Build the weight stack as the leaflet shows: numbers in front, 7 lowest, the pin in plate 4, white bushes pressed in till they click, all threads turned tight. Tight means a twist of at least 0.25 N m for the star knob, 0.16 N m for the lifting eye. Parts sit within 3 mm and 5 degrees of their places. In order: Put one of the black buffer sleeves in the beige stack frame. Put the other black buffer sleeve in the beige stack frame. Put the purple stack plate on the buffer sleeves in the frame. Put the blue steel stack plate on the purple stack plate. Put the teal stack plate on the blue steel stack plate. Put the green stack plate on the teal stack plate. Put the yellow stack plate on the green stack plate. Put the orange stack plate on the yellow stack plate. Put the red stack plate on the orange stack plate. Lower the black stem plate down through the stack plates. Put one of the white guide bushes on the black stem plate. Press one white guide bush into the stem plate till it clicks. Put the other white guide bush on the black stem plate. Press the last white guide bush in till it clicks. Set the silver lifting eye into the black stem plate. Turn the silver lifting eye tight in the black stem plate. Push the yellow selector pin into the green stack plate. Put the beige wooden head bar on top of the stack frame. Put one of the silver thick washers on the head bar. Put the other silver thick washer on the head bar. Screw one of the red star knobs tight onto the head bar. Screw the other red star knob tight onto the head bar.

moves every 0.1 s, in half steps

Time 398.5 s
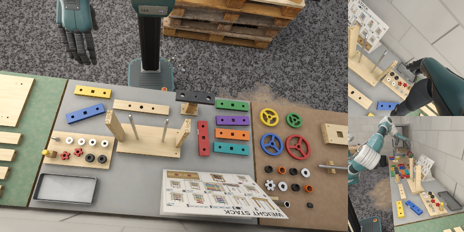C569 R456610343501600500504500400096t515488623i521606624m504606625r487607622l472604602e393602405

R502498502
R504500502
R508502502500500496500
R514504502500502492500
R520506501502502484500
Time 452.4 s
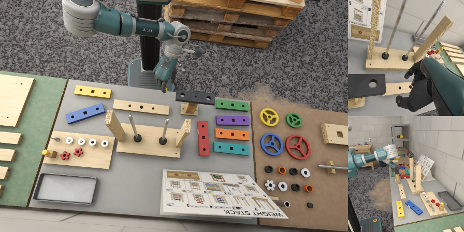C569 R514680351513598488440498420029t515516624i516577626m506544574r490541566l478539560e446608369

R502462502e498464500
R500464502e498464500
R502464502e500464500
R502466502e500466500
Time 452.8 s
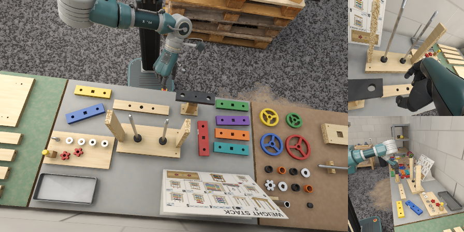C569 R514673351513598488440498420029t515516624i516577625m506544574r490541566l478539560e446600369

R502468502e500468500
R502466502e500468498
R502460502e500464498
R502458502e500460500
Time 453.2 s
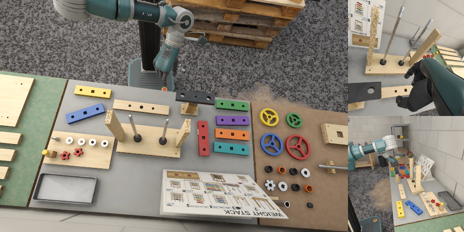C569 R514665351513598488440498420029t515516624i516577626m506544574r490541566l478539560e446593369

R502466502e500464500
R502476502e502472498
Re500486498
hold
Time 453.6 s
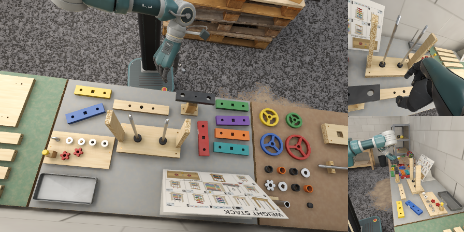C569 R514660351513598488440498420029t515516624i516577625m506544574r490541566l478539560e446586369

hold
hold
hold
hold
B501505499
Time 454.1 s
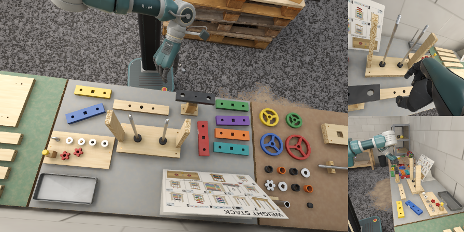C569 R514660351513598488440498420029t515516624i516577625m506544574r490541566l478539560e446587369

B504513497
B508524494
B512534491
B515544489
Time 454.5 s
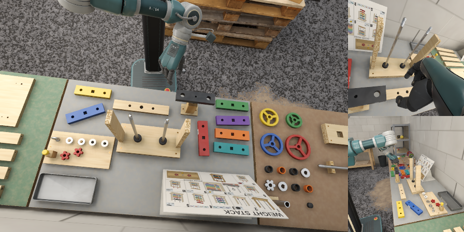C569 R521660348513598488439498421029t515516624i516577626m506544574r490541566l478539560e454587367

B517551488
B518557486
B520560485
B521563484
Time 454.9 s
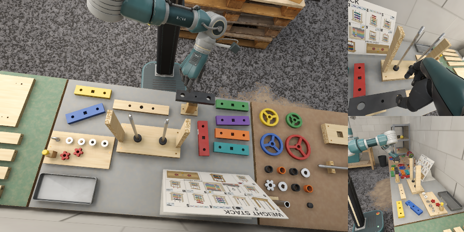C569 R540660340512598487436498423029t515516624i516577626m506544574r490541566l478539560e474587362

B521563484
B520562484
B520559485
B518555486
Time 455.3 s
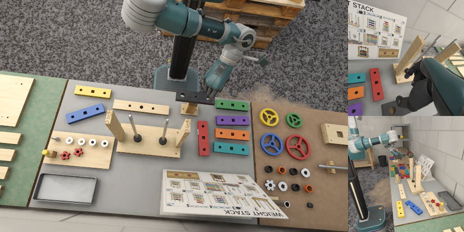C569 R561660330512598487432498426029t515516624i516577626m506544574r490541566l478539560e495587355

B516549488
B513541490
B511532492
B507522494
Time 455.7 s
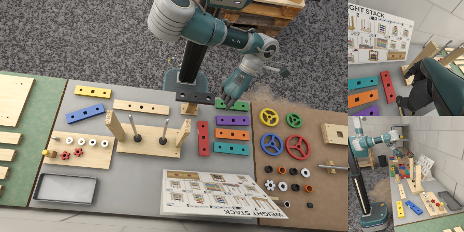C569 R574660323511598486430498428029t515516624i516577626m506544574r490541566l478539560e510587349

B504512497
hold
hold
hold
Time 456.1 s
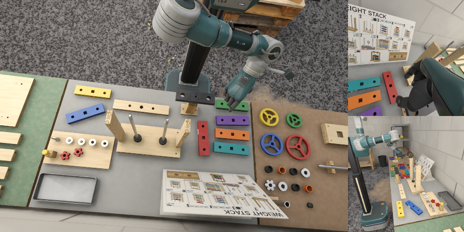C569 R577660321511598486430498429029t515516624i516577626m506544574r490541566l478539560e512587348

hold
hold
hold
Rt500497501i500504501m500500505r500499501
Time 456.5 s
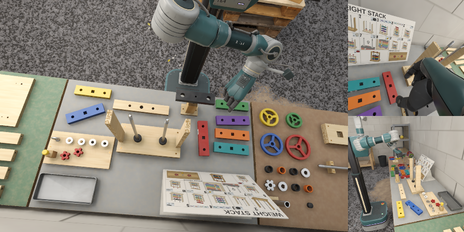C569 R576660321511598486430498429029t515516624i516577625m506544574r490541566l478539560e512587348

Rt500489501i501514501m499503521r500496511l501499504
Rt500479500i504519500m498525542r498511540l501500525
Rt501476498i505523498m498549543r496540553l497524546
Rt501482497i504514498m499557527r497565540l492558539
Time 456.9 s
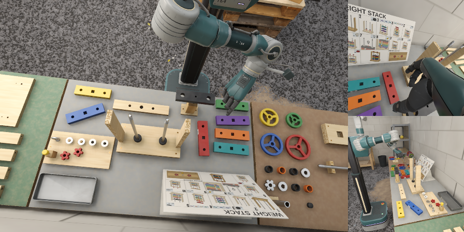C569 R577660321511598486430498429070t515497625i519598626m504566617r488550607l479540588e512587348

Rt500491498i502508498m500534509r499549517l492562516
Rm500518500r501524501l496538498
Rm500507500r501512498l500513495
Rl501506497
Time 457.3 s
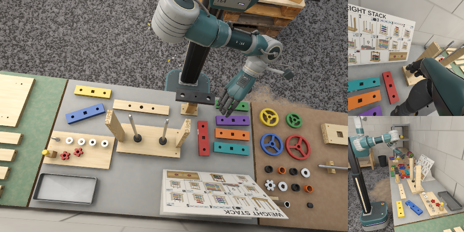C569 R577660321511598486430498429096t515488623i521603625m504603625r487599623l471600605e512587348

Rl500505497
Rt500506501i500499500m500499500r500500499l500497501
R511514505500494502500t500512502i500494501m500493500r500493500l500491504
R519532506503486506500t500516501i500490500m500488500r500489500l500489505
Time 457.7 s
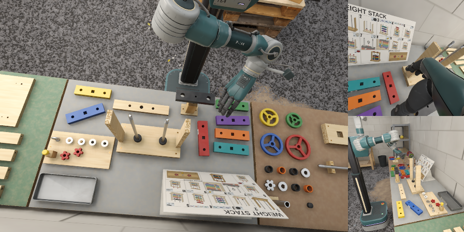C569 R577661321511598486431498428092t515494624i521598626m504604625r488604622l473595607e513587348

R531554509505478511500t500513500m500488500r500488500l500489502
R539570510506470513500t500510500i500496498m500488500r500489500l499495501
R546580513506466513500i500494499m500488500r500489500l500497500e549536491
R546582513506466513500i500495500m500493500r500494500e547546493
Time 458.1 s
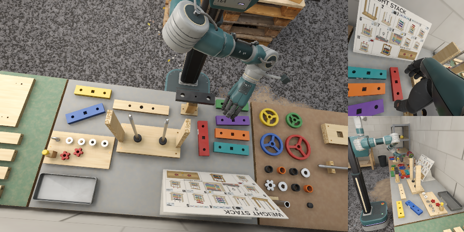C569 R583673323505600492444496417068t515507624i521591625m504590625r488590622l473585610e521594346

R546580513506464515500t500508500i500498500m500502500l500502500
R546582513506464515500t500500499i500499500m500499500r500499500l500500499
R545580511504464514500t500502500i500496500m500496500r500496500l500498500e509626509
R546582513506466513500e496654519
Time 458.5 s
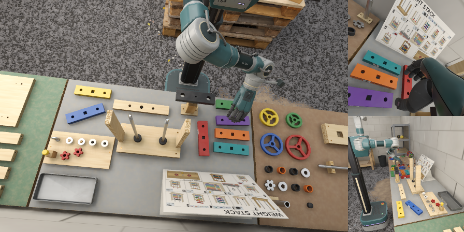C569 R592690325495600496469495405060t515512624i521587625m504586626r488586622l473585609e529610346

R540584512506468513500i500495500e505628526
R543582511503466512500t500507500i500498500e521602530
R540580512503472510500t500500499m500499500e518594534
R527576509503480508500t500499500i501499500e514586537
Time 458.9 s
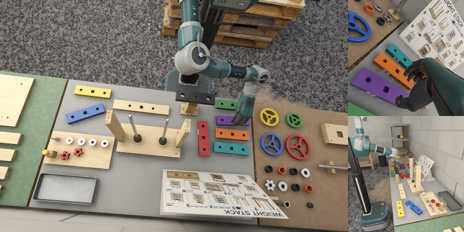C569 R602710328485599499495498400051t515515624i520582625m504582626r488582622l473584609e532634352

R515564504500488504500e506570536
R506548503e501556530
R502528502e498532518
Re497514508
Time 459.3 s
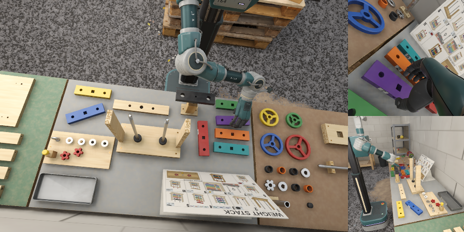C569 R603721328483598499501499400054t515512625i521581625m504581626r488582622l473584609e533646358

hold
hold
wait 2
R498500502
R496500502
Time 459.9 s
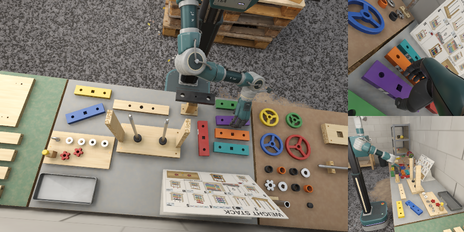C569 R603721328483599498500498400054t515512625i521581625m504581626r488582622l473584609e533646359

hold
hold
hold
R502514500502500502500e503516510
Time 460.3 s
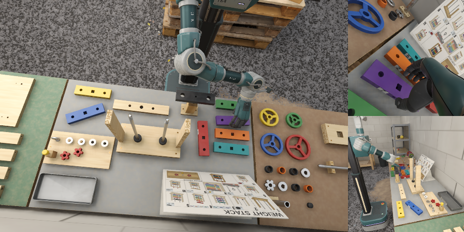C569 R603722328483599498500499400054t515512625i521581625m504581626r488582622l473584609e533646359

R504528500e504534522
R504534502502500502500e503540528
R502528502e501536528
R500518502
